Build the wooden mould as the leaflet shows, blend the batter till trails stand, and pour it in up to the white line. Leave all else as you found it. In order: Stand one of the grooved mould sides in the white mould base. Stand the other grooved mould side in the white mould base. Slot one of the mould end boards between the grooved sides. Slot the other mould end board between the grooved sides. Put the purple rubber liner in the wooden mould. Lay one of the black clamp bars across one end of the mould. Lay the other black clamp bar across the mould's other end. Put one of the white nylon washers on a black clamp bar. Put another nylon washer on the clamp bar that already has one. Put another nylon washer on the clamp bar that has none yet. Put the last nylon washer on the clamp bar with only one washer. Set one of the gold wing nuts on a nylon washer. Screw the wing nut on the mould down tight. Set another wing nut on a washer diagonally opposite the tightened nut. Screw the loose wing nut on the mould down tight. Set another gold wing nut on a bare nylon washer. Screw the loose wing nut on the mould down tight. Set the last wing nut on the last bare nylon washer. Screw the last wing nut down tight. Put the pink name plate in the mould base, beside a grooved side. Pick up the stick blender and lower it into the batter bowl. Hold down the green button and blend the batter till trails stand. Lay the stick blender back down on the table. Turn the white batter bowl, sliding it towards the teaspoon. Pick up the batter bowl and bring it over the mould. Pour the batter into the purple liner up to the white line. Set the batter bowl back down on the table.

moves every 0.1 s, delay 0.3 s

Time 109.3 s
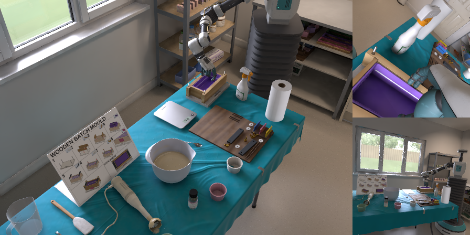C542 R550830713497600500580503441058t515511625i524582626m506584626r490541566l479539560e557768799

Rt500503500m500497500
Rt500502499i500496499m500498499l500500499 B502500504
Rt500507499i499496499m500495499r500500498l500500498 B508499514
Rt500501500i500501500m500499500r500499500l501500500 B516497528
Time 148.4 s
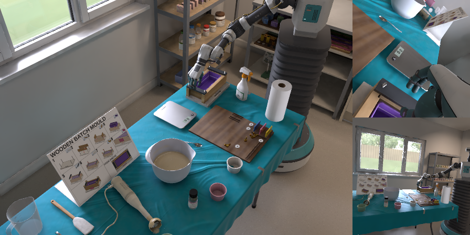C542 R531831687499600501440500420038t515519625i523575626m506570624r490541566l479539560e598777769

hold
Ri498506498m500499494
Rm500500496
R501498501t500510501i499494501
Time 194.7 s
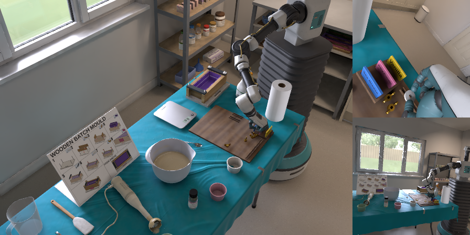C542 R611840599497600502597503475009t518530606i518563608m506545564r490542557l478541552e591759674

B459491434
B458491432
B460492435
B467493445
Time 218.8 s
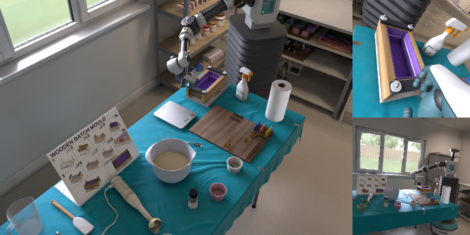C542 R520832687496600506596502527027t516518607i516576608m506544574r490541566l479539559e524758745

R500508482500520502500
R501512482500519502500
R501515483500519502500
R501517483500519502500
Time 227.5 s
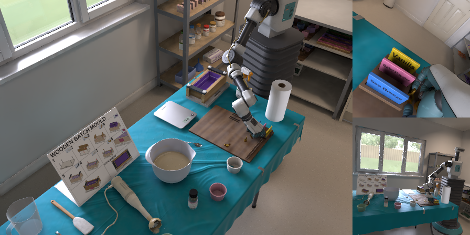C542 R612856605507599510580500440018t517523606i517569608m506544568r490541560l479540555e583782689

R493497507
R488497510
R483498513500498500500
R479498513500497500500
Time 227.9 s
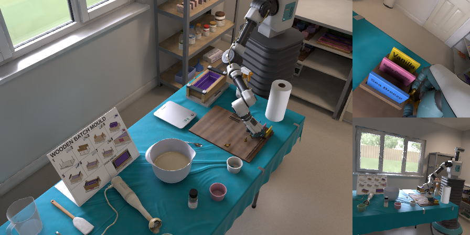C542 R611856605507599510580500440018t517523606i517569608m507544565r490542558l478541553e582782689

R478498512500493500500
R477498510500491500500
R478498508500490500500
R481499507500491500500
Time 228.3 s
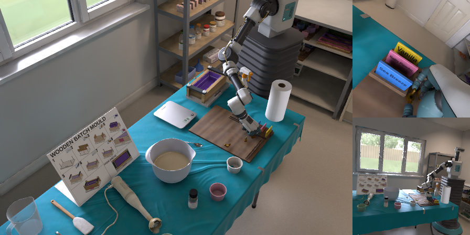C542 R605856609507599510581500442018t517523606i517569608m507544565r490542558l478541553e576779691

R487499505500493500500
R493498503
R498498502
hold
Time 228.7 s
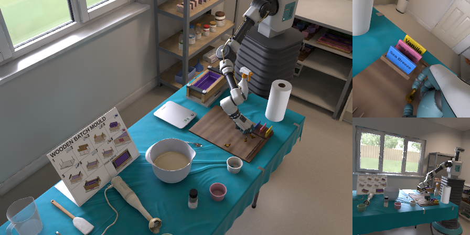C542 R596856612506599510588500452018t517523606i517569608m507544565r490542558l478541553e573775690

hold
hold
Rt500501500i501497499
Rt500499500i500499500
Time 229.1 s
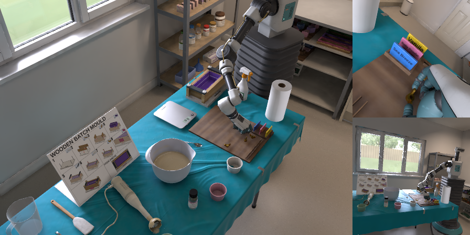C542 R594856613506599510589500455018t517523606i517569608m507544565r490542558l478541553e574775689

Rt500498500i500502500
Rt499496500i499504500
Rt498494500i499507499m500500502r500500502l500500502
Rt499495500m500499505r500499504l501498503
Rt500498500i500503500m500500506l501498503
Rt501500500m500500506r500500504l501499503
Rt500501500m500500504r500501503l500500502
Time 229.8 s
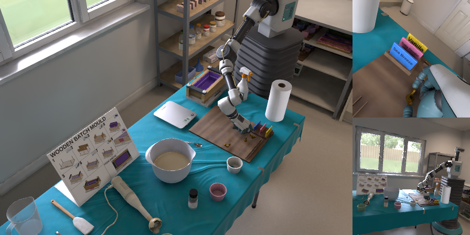C542 R594856613506599511589500455024t516519607i516573608m507544565r490542558l478541553e574775689

Ri500499500m500500503r500500502l500500502
R500497501r500500502l500500502
hold
Rr500500502
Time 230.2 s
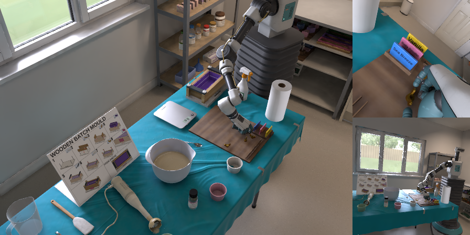C542 R594856613506599511589500455028t516517607i516577608m507544572r490541563l479539557e574775689

Rr500499501l500500501
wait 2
R501494501
R501490501
R501483501
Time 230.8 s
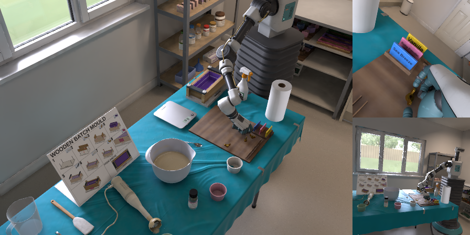C542 R594856613506599511589500455027t516518607i516576608m506544574r490540566l478539560e573775689

R501478501
R501478501
R501482501
R501490501
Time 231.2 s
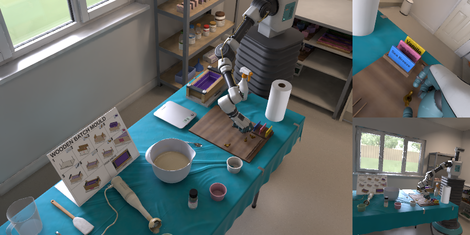C542 R594852613506599510589500455027t516518607i516576608m506544574r490540566l478539560e571773690

hold
hold
hold
Rt501498503i500503505m499500504
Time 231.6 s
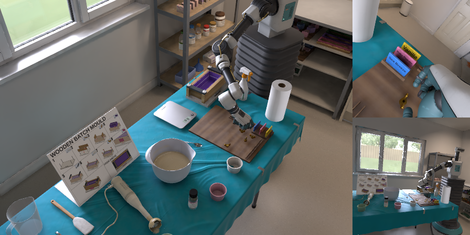C542 R594847613506599511589500455027t516518607i516576608m506544574r490540566l478539560e567768690

Rt502491512i501513514m499504522
Rt501481517i503523516m498526543
Rt499475513i505523510m500552545
Rt501480504i505512503m500556527
Rt499490500i505503501m502534508
Rt498495499i503503500m501517500
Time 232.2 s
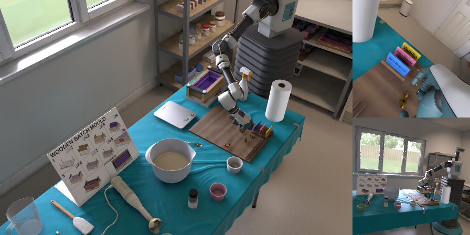C542 R594847613506599511589500455045t518509619i517590622m505548598r490540566l478539560e567768690

hold
hold
R500491502501501501500t500505501i500495500m500494499
R499483502502503502500t500511501i500488500m500489499
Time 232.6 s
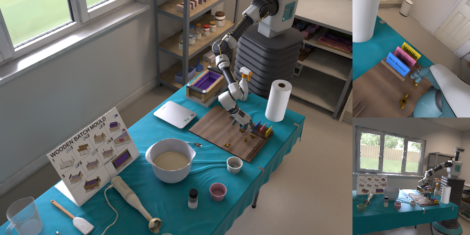C542 R594847613506599511589500455096t516489623i523604625m506602626r490540566l478539560e567768690

R497477504503507504500t500515501m500488500
R496478506504511506500t500513500m500487500
R495486507505515507500t500512500i500492499m500487500
R495495507505517508500t500513500i500488500m500488500
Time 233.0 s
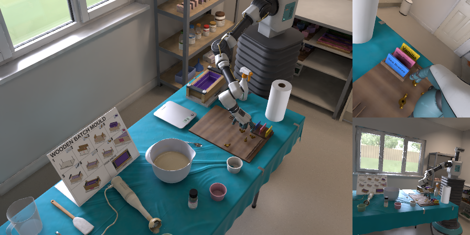C542 R594844613505599512588501453090t515493624i523597627m506599625r490540566l478539560e565766691

R495501506504519508500t500513500i500487500m501488500
R496502504503520508500t500511500i500488500m501488500
R497503503502521507500t500509500i500488500m500489500
R497503503500521507500t500508500i500495500m500495500
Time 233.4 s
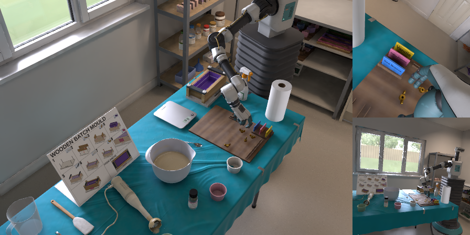C542 R591839616499598517578512439060t515510624i523585625m506584625r490540566l478539560e558756692

R498503502499521506500t500502500i500495500m500496500
R499502501498521506500t500503500
R501502500496521505500m500498500l500500499
R502502499495521504500l501500500
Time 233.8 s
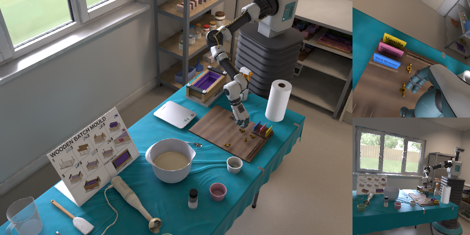C542 R589841617494598521557521421033t515522624i523571625m506571625r490540566l478539560e555754695

R503503499494521503500t500504499i500498500m500498500l501500499
R504503498493521502500t500501500i501500500m500500501l501500500
R506503498492520501500m500501500
R507503497491519500500t500498500i500501500m500501500
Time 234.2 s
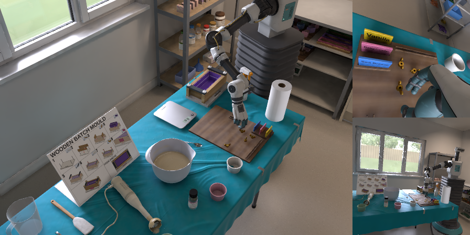C542 R589842616493598519532520407029t515525624i523569625m507568625r490540566l479539559e555759699

R509504497491518499500t500499500
R509507497491517498500
R507507498493514498500
R505507499495509499500
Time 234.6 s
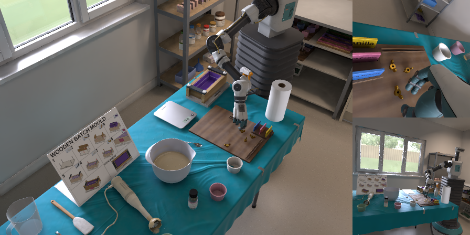C542 R591844615496599510505511401028t515526624i524568625m507569625r490540566l479539559e558769705

hold
R502502500499501500500
R501499500
hold
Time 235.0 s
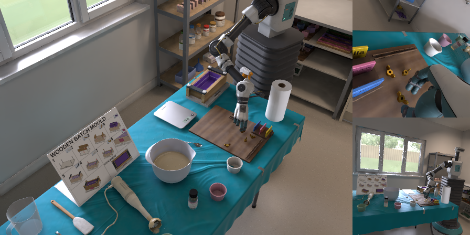C542 R594847614500600501486501401028t515525624i524568625m507569625r490540566l479539559e564779710

hold
hold
hold
R501499500
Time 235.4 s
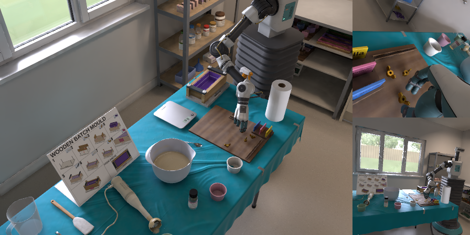C542 R594848614500600500485500401028t515525624i524568625m507569625r490540566l479539559e565780710

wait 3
R502501500
R502505500500501500500
R502509500
R502511500
R502510500
R502506500
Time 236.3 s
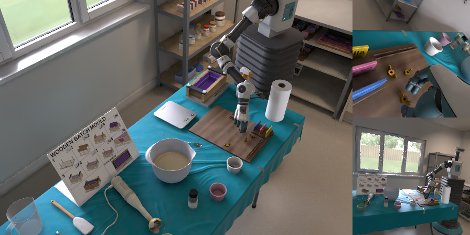C542 R594849613500600500485500401028t515525624i524568625m507569625r490540566l479539559e567782710

R501502500
hold
hold
Rt500505500i500495500m500495500
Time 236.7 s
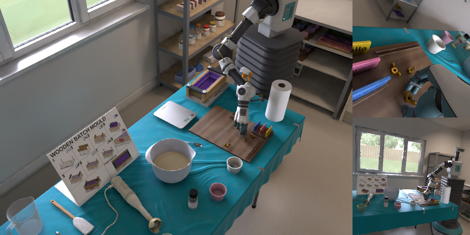C542 R595853613500600500484500401028t515525624i524568625m507569625r490540566l479539559e570785711

hold
Ri500495500m500495500
Rt500504500i500495500m500495500
Rt500504500i500495500m500495500
Ri500495500m500495500
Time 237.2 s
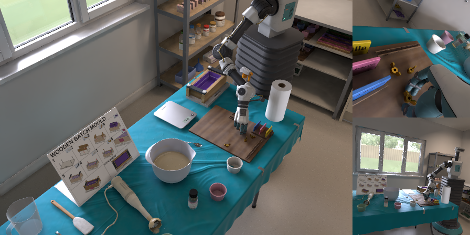C542 R594853613500600500484500401020t515529624i524564625m507564625r490540566l479539559e570785711

Rt500504500i500495500m500495500
Rt500499500i500495500m500495500
Rm500499500
R501499501t500505499i500498499m500498499
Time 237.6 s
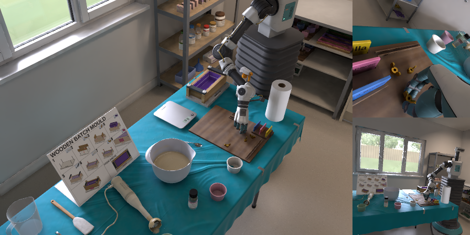C542 R594853613500600500484500401011t515532624i524559626m507559626r490540566l479539559e570785711

Rt501512497i499498499m499497498r500500497l500500498
Rt501511497i499499499m499497498l500500497
Rt501507498m500498499r500500497
Rr500500497l500500497
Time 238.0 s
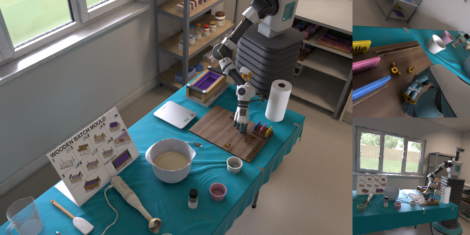C542 R594853613500600500484500401010t515532625i524556626m507557626r490540566l479539559e570785711

Rt501505499i500496499r500500497
Rl500501498
hold
Ri499497499r500501499l500501499
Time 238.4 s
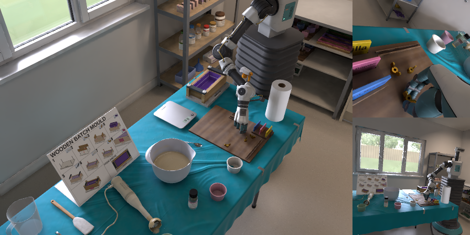C542 R595853613500600500484500401009t515534624i523558626m507558626r490540562l479539555e570785711

R501497500
R501495500
R504487501r499501499l500501499
R508478503
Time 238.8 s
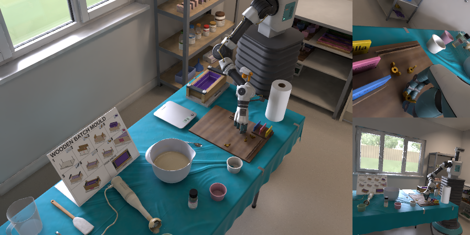C542 R594853613500600500484500401009t515533624i524557626m507557626r490540560l479540554e570785711

R516467504500501500500
R524459506
R530454508500501500500
R533452509500501501500t501507498m499497498
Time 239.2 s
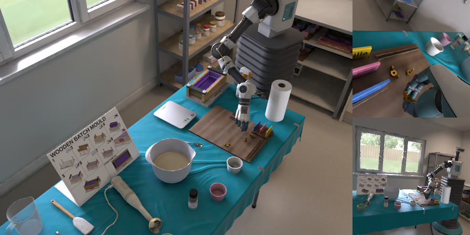C542 R596848614500600500484500401009t515533624i524557626m507557626r490541559l478541553e568783711

R533454509500502501500t501508498i499496498m499496498r500501499
R532455508r500501498l500500499
R526463507
R519473505r500501498l500501499
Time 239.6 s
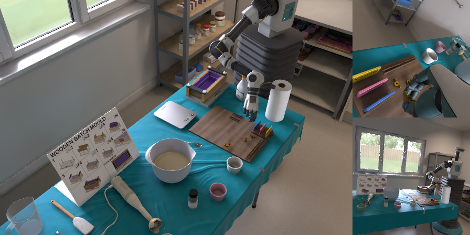C542 R607831617499600500483500402009t515533624i524557626m506557625r490541559l478541553e565778708

R512484503
R506493501500501500500
hold
hold
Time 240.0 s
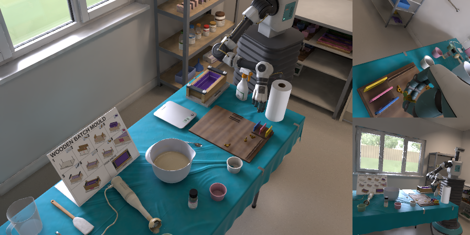C542 R616818619499600500481500402008t515534624i523557625m506557625r490543557l478542552e568781705

hold
hold
B497501494
R501498501 B493503485
B487506473
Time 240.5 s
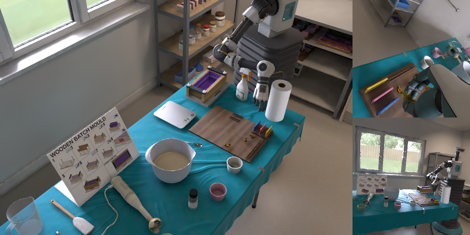C542 R617817619499600500481500402008t515534624i523557625m506557625r490543556l478542552e570782705

B482508462
B476510451
B473512442
B469515435
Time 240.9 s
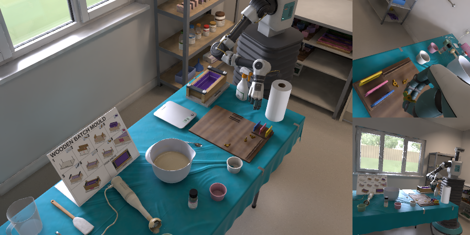C542 R609817625499600500475500403008t515534624i523557625m506557625r490543556l478542552e567782711

R501499500 B466516428
B464517423
Rt500508498m500497499l501500499 B463518419
B462519418
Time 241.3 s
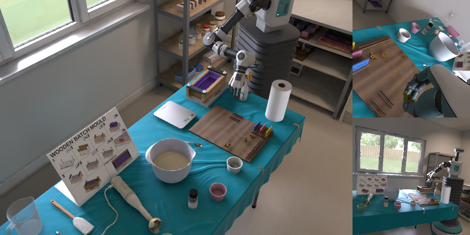C542 R584817649499600500459500409008t515534624i523557625m506557625r490543556l478542552e559782739

B462519418
B463518420
B464517423
B467516429
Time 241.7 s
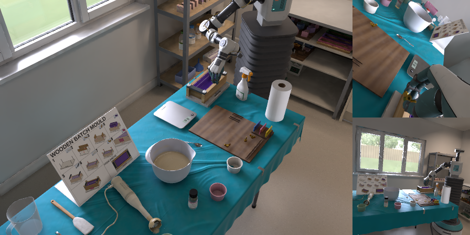C542 R559817687499600500439500421008t515534624i523557625m506557625r490543556l478542551e555782779

B469515435
B473512443
B478510452
B483508463
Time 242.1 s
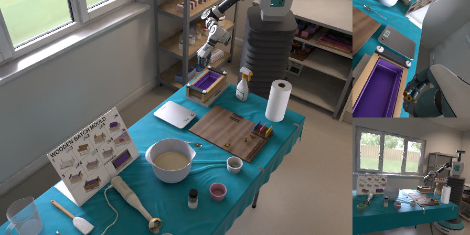C542 R544817727499600500423500436008t514534624i523557625m506557625r490543556l478542551e560782819

R500500497501500500500 B488506474
B493503486
hold
hold
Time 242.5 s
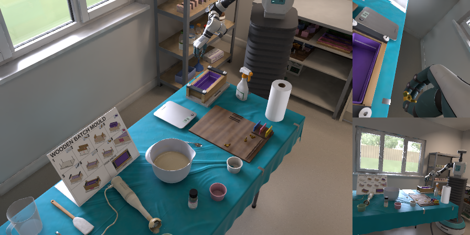C542 R539817752499600500415500447008t514534624i523557625m506557625r490543556l478542551e568782843

hold
hold
hold
R508500497500501500500
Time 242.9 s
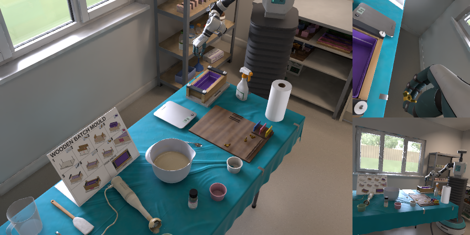C542 R539817755499600501415500448008t514534624i523557625m506557625r490543556l478542551e570782847

R514503493499502500500
R526509487499503500500
R535512483499504500500
R539515481499504499500
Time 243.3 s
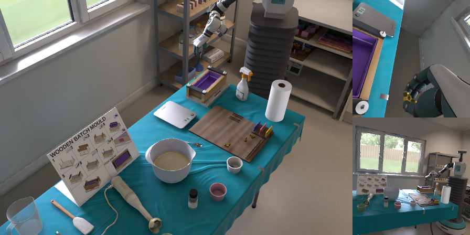C542 R540817754500600501414500449008t514534624i523557625m506557625r490543556l478542551e571783846

R535514483499504499500
R523511489
R512508495500502500500
Rt501505498i499497499m500498499l500500501
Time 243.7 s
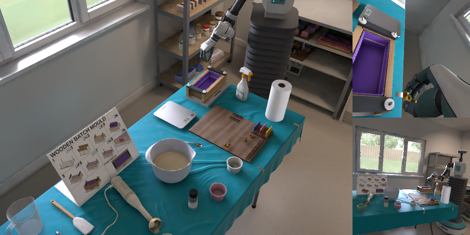C542 R551822749500600499412500453008t514534624i523557625m506557625r490543556l478542551e593800835

Rr500500501l500499501
Rl500499502
Ri500497499r500499502
hold
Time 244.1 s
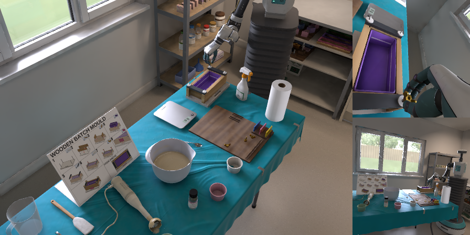C542 R557826746500600499411500455009t514534624i523557625m506557625r490543556l478542551e603804830

hold
R501499499
R501500500
R500501500
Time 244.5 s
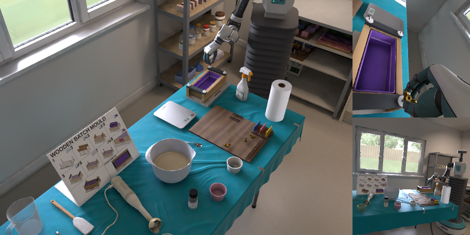C542 R557826746500600499411500455009t515534624i524557625m506557625r490542558l478541553e603804830

R500503500
R500503499
R501503500
R501502500
R501502500
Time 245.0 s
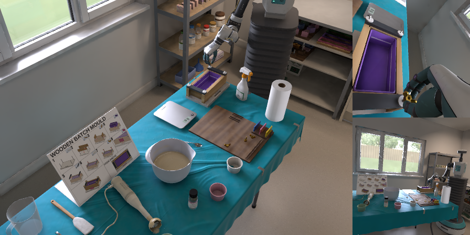C542 R557826746500600499411500455009t515534624i524557625m506558625r490542558l478541553e603804830

R501501499
hold
R501500500
R501499500
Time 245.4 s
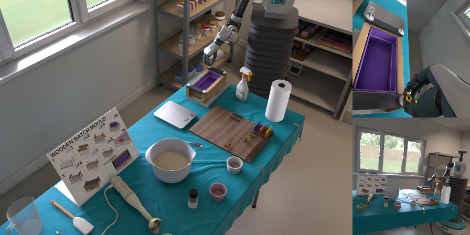C542 R557828746500600499411500455009t515534624i524557625m506558625r490542558l478541553e604804830

hold
hold
R501500500
R501501500
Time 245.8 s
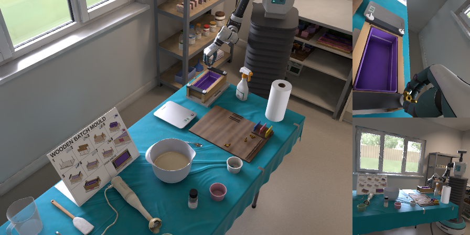C542 R557829746500600499411500455009t515534624i524557625m506557625r490542558l478541553e604804830

R501502500
R501502500
hold
hold
hold
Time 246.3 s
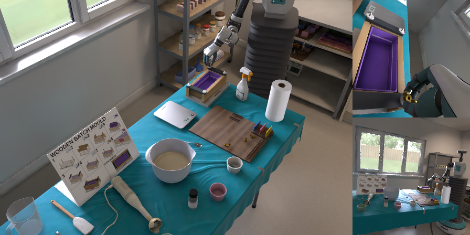C542 R557829746500600499411500455009t515534624i524557625m506557625r490542558l478541553e604804830

Rt501503500i500498500m500499500
R500498499t500501500i500501500m500500501
Rt500498500i500502500m500502500
R500497499t500496500i500505500m500505500
R500495499t500490499i500512500m500513499r500500502l500500501
R500493498t500487500i500513500m500513500r500498503l500500503
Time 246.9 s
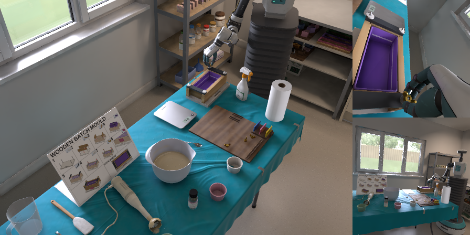C542 R557829746500600499411500455010t515532624i524557625m506557626r490542558l478541553e604804831

R500494496501500501500t500493500r500497504l501498505
R499495493r500498504
R498497490501498500500r500500502l501499503
R497498489500496500500r500500502
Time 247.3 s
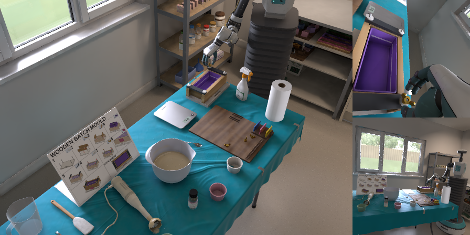C542 R556828746500600499411500455033t515522624i524570625m506570625r490541561l478541555e603804830

R496499489500494500500r500500502l500500502
R496499490500494500500r500500502
R496498491500494500500r500501501
R495498493500495500500r500501501
